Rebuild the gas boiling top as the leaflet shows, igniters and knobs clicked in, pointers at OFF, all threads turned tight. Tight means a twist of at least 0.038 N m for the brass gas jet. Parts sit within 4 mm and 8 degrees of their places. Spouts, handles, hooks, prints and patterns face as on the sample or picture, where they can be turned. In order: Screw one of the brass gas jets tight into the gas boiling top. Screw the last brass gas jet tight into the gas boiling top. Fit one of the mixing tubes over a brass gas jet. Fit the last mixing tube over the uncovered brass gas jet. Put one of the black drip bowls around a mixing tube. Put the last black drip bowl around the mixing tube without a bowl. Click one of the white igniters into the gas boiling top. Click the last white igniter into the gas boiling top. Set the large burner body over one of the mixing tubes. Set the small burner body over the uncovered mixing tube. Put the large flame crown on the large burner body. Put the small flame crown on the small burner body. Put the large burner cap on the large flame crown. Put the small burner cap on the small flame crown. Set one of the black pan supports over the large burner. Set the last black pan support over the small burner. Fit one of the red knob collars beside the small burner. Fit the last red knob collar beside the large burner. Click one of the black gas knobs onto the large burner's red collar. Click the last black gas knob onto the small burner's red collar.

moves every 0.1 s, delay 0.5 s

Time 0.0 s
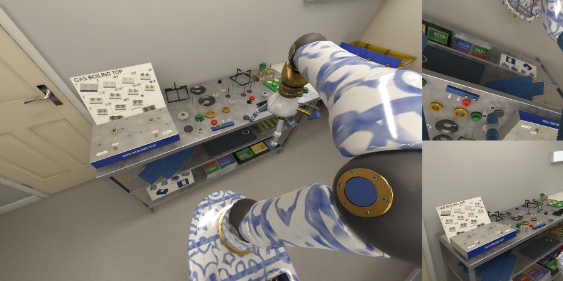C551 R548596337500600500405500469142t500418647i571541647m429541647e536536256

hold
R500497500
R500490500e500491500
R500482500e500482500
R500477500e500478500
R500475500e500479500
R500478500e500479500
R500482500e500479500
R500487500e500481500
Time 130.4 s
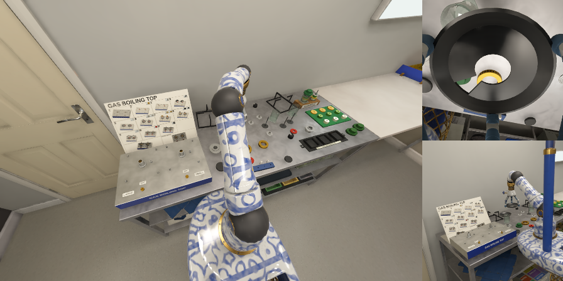C551 R528641409499600501599500512131t500426647i564536647m436537647e505566332

R457501477499482500500
R455502475499483501500
R455504476500483501500
R454505476500482500500i479488503m520487503e487494481
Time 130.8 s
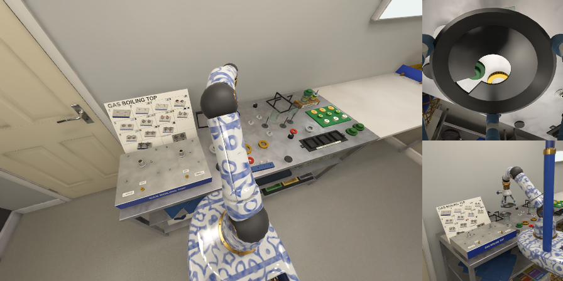C551 R511637400500600501592500539131t500426647i564536647m436537647e498557321

R454505475499482500500e486496483
R453504475499482500500
R454504475500482501500
R454505475500482501500
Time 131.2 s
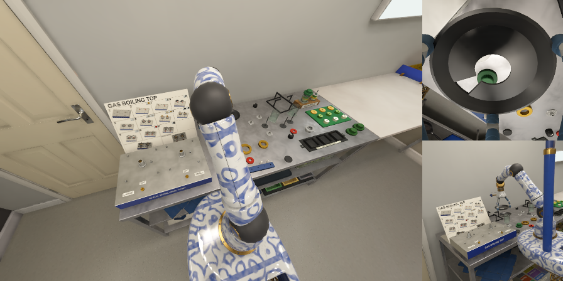C551 R492637390500600500578500562131t500426647i564536647m436537647e494551312

R455505475500482500500
R456505476500483500500
R457505477499483500500
R457505477499482501500
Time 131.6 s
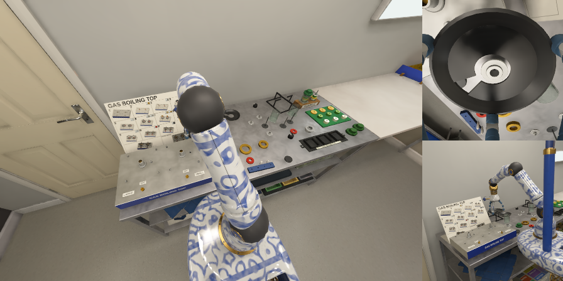C551 R471639379500600500558500582131t500426647i564536647m436536647e488549304

R458506478500482501500
R460505478500482501500
R462505479500482500500
R463506480500482500500
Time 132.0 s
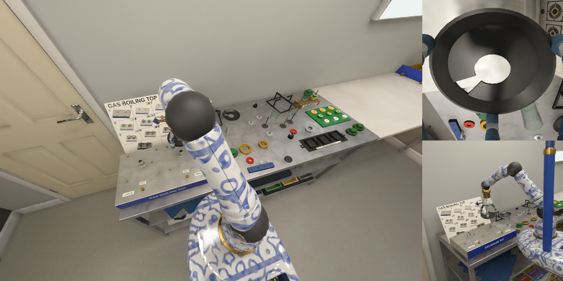C551 R453642369500600501536500593131t500426647i564536647m436536647e483549299

R466506482500483501500
R469506483500483501500
R471506484500482501500
R473506486500482500500
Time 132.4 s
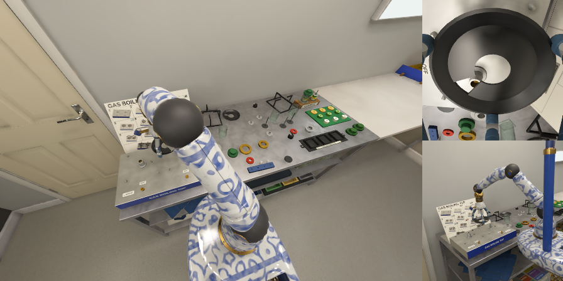C551 R432644358499600500506500600131t500426647i564536647m436536647e478552297

R477507488500482500500
R481507490500482501500
R485507491500482501500
R488507493500482500500
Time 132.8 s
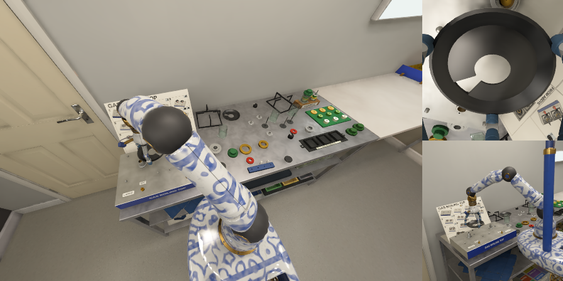C551 R418647350500600500482500598131t500426647i564536647m436536647e471556296

R492506496500485500500
R496506498500489501500e497504500
R499504500500493501500e498502499
hold
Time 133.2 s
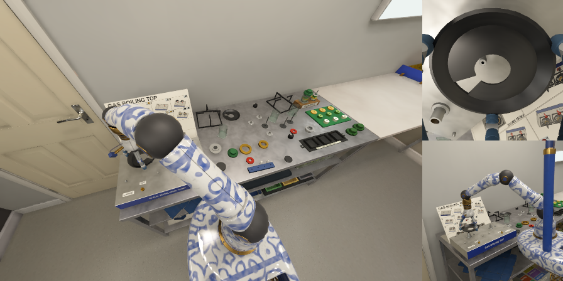C551 R407650344500600500455500590131t500426647i564536647m436536647e467560297

R501500500500499500500
hold
Rt500514502i480487503m521487503
R500502500
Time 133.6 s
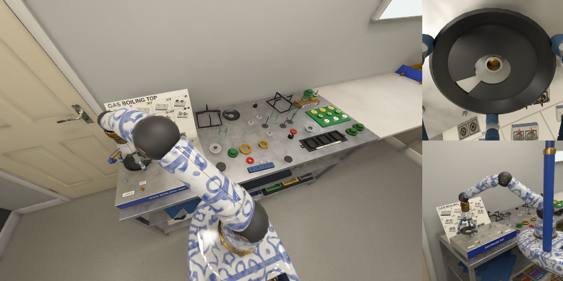C551 R402653341499600500433499575131t500426647i564536647m436536647e465562297

R500506500
R500509500
R499511501500500499500
R499512501
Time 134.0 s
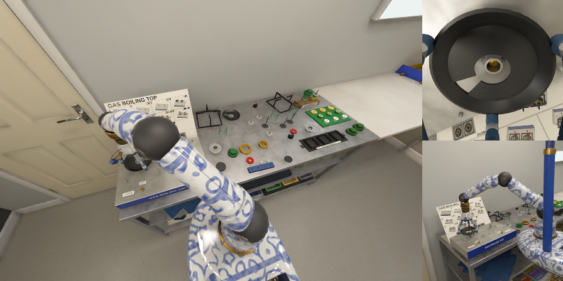C551 R402654342499600500431499572131t500426647i564536647m436536647e464562297

R500512500
R501511500
R501510500
R500507500
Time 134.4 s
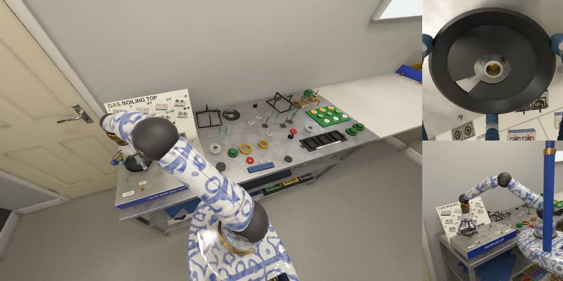C551 R402657342499600500431499572131t500425647i564535647m436536647e464563298

hold
hold
hold
Rt500511502i485491503m515491503
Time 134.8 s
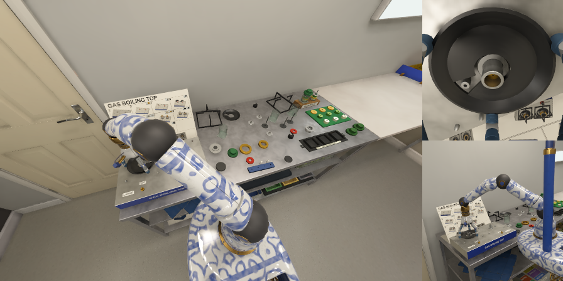C551 R402662342500600500431500572131t500425647i564535647m436536647e462566299

Rt500504501i495497501m505497501
Rt500499500i501500500m499500500
R500499500t500499500i501501500m499501500
Rt500498500i501501500m499501500
R500498500t500498500i502501500m498501500
R500495500t500495500i504503500m496503500
R501490500t500495500i504503500m495503500
R501485500i503503500
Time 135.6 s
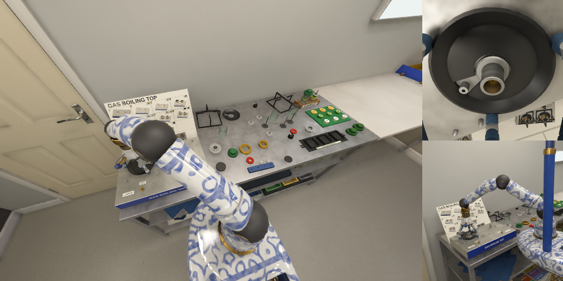C551 R402664342500600500431500573134t500424647i565536647m435536647e461567299

R500481500m499501500
R500484500
R500489500
R500494500
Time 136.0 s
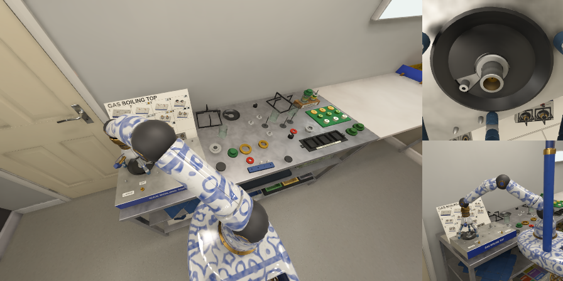C551 R402662342500600500431500572142t500419647i569539647m431539647e462566299

hold
hold
R504497505500501500500t500504500i497499500m503499500
R508493511501502500500t500506500i495498500m505498500
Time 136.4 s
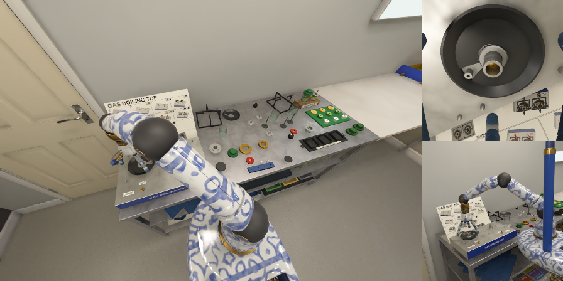C551 R402656342500600500431500572142t500417647i571541647m429541647e463564298

R515490520502503501500m504498500
R522490527502504501500t500504500i497498500m504498500
R526490533503505501500t500503500i497498500m504498500
R528490536504505501500t500503500i497498500m504498500
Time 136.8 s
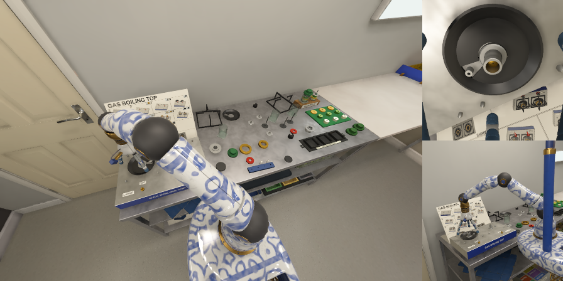C551 R402655342500600500431500572142t500417647i571541647m429541647e464563298

R529490538504506502500t500503500i497498500m503498500
R529490538503506502500t500503500i497498500m503498500
R529491538503505501500t500503500i497498500m503498500
R528492537504505501500t500503500i497498500m503498500
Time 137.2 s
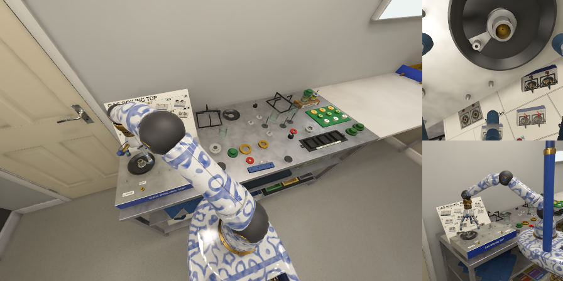C551 R410650352499600503435497576135t500424647i565538647m435538647e468561300

R527492534504505501500t500503500i497498500m503498500
R524493530503505502500t500503500m503498500
R517495522502504501500t500503500i497498500m503498500
R510497514t500503500m503498500
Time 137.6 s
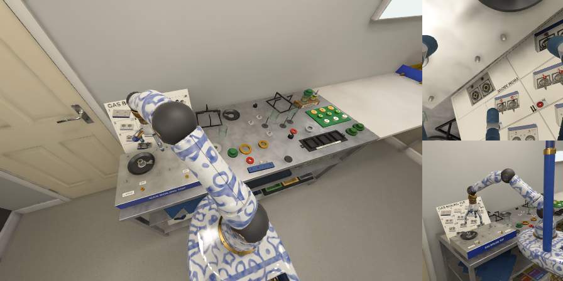C551 R422646369497600508442491581126t500428647i561535647m440535647e474558304

R504499506501501500500t500503500i497498500m503498500
R501500502t500503500i497498500m504498500
Rt500503500m504498500
Rt500503500i497498500m504498500
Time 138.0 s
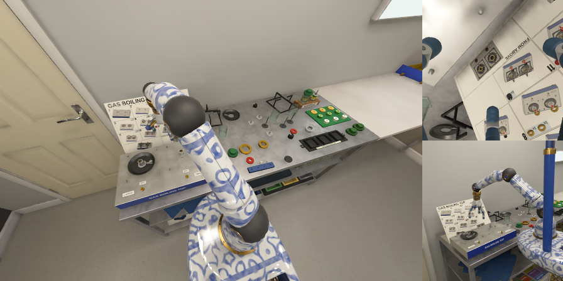C551 R433643383495599513449486585117t500433647i558533647m443533647e479558309

Rt500503500i497498500m504498500
Rt500503500i497498500m504498500
Rt500503500i497498500m504498500
Rt500503500i497498500m504497500 B500495500
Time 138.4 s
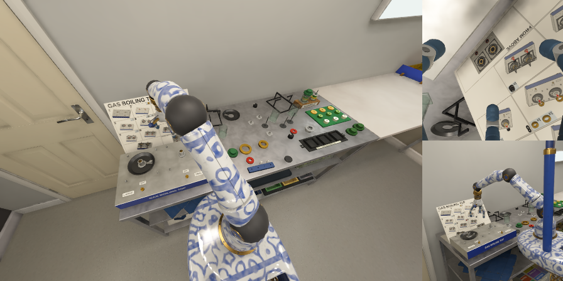C551 R435643386495599514450486585110t500436647i555532647m446531647e480559311

Rt500503500i496498500m504497500 B500487500
R502499500t500504500m504497500 B500477500
Rt500504500i496498500m504498500 B500467501
Rt500504500i496498500m504498500 B500458501
Rt500503500i496498500m504498500 B500452501
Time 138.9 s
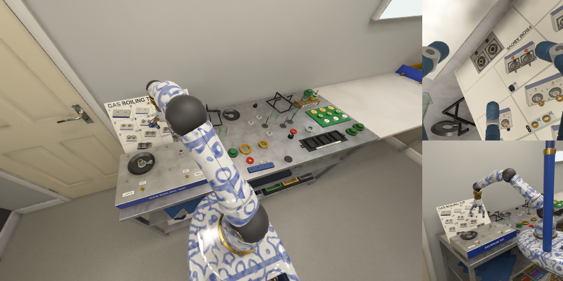C551 R435643386495599514450486585100t500440647i551529647m452528647e479559311

Rt500503500i496498500m504498500 B500447500
Rt500504500i496498500m504497500 B500443501
Rt500504500i496498500m504497500 B500442501
Rt500505500i496498500m504497500 B500443501
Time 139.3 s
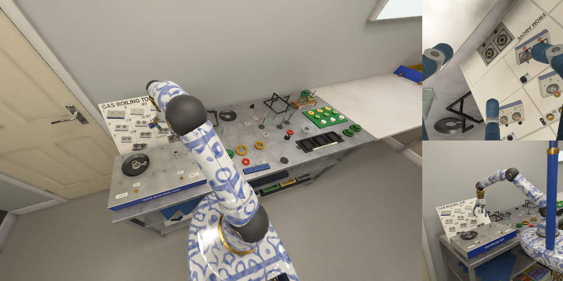C551 R435643386496599514450486585091t500444647i548527647m456525647e482558312

Rt500505500i496497500m505498500 B500445501
Rt500505500i496497500m505498500 B500448501
Rt500505500i495497500m505498500 B500453500
Rt500505500i495497500m505497500 B500461500
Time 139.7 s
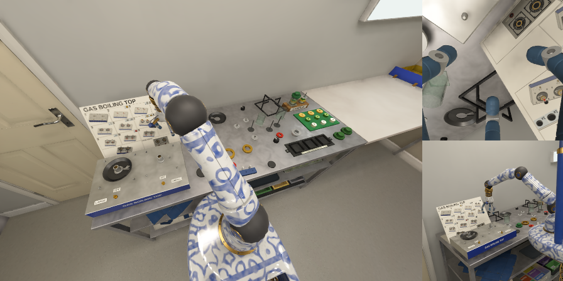C551 R435643386495599514450486585082t500448647i543525647m461523647e483558312

Rt500505500i495497500m505497500 B500469500
Rt500506500i495497500m505497500 B500479501
Rt500506500i495497500m505497500 B500489500
Rt500506500i495497500m505497500
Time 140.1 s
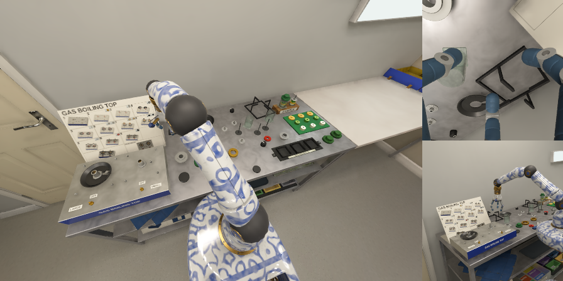C551 R435643386495599514450486585069t500455647i538522647m467519647e480558311

Rt500506500i495497500m505497500
Rt500506500i495497500m505497500
Rt500506500i495497500m505497500
Rt500506500i495497500m505497500
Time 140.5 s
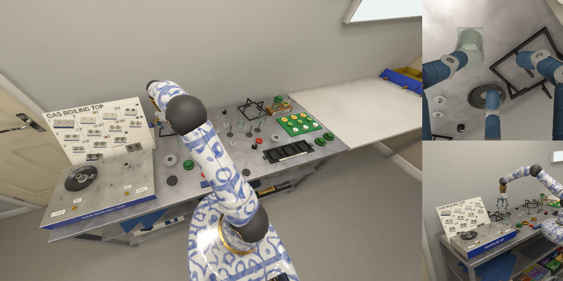C551 R435643386495599514450486585056t500462647i532518647m472516647e479558311

Rt500506500i494497500m505497500
Rt500506500i494497500m505497500
Rt500506500i494497500m505497500
Rt500506500i494497500m505497500
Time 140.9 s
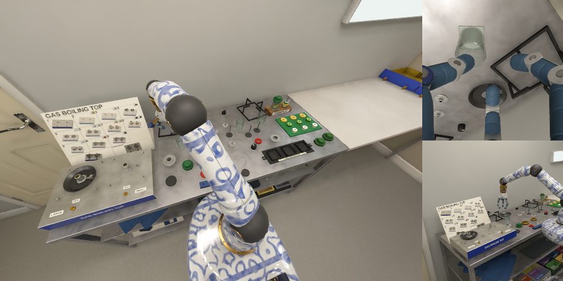C551 R435643386495599514450486585041t500470647i526515647m478513647e480558311

Rt500506500i494497500m505497500
Rt500506499i494497499m505497499
Rt500506499i494496499m505497499
R502502503t500505500i495497500m505497500
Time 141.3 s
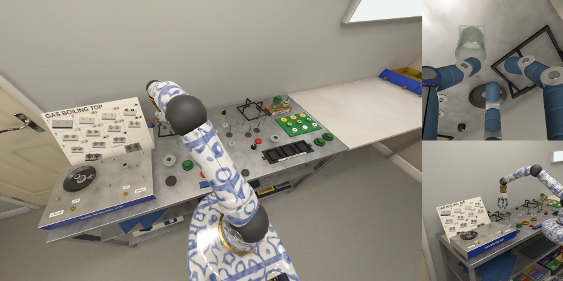C551 R435643386495599514450486585027t500477647i520511647m484509647e480558311

R507505509501501500500t500504500i496497500m504497500
R513511517502503501500t500504500i495497500m504497500
R520518526503504502500t500505500i495497499
R525522533503504502500t500505500i495498499
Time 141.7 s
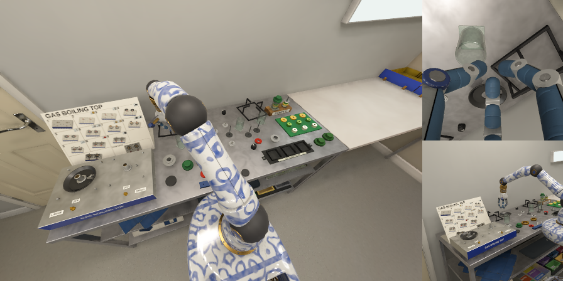C551 R435643386495599514450486585014t500484647i514508647m489507647e480558311

R528525537503505502500t500502499i496498498m504498498
R528526538504505503500t500505497i493496496m507496496
R528526538505505503500i492496496
R528526538504505503500m507496496
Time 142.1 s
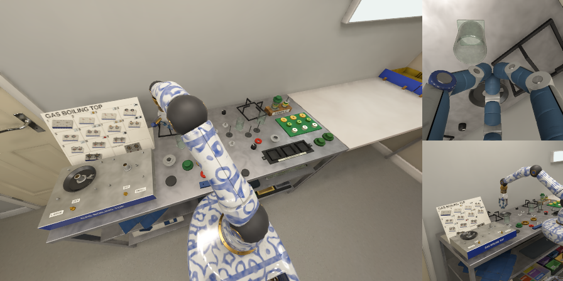C551 R437644389495599515451485586002t500490647i508505647m494503647e480560313

R528527538504505503500
R528527537504505502500
R526526534504505502500
R521523528504504502500t500504498i494496496
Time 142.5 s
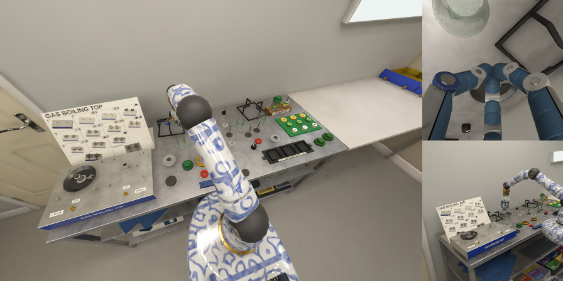C551 R450656406493598520459479589000t500492647i507504648m494503648e483566323

R513518518503502502500m506496496
R506511509
hold
R500501500
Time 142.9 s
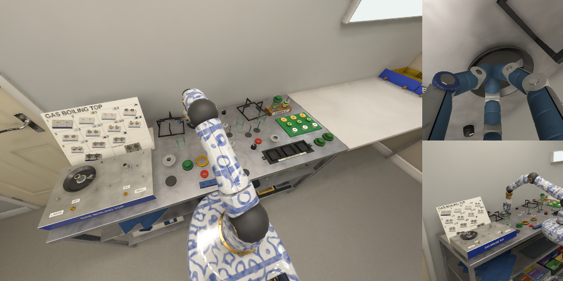C551 R462668423491596526467473590000t500492647i506504648m494503648e488577334

hold
hold
R499504500500501500500t500504498
R499508500
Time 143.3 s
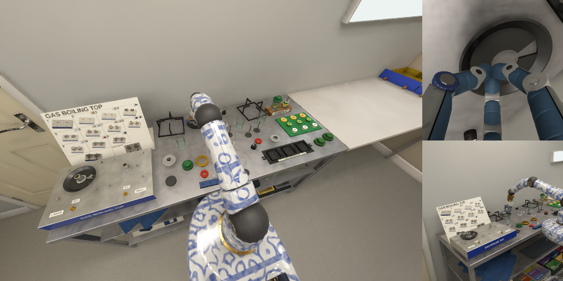C551 R469676432490595529471469590000t500492647i507503647m494503647e492585340

R499510500
R500509500i495497497m505497497
R500508500
R501507499
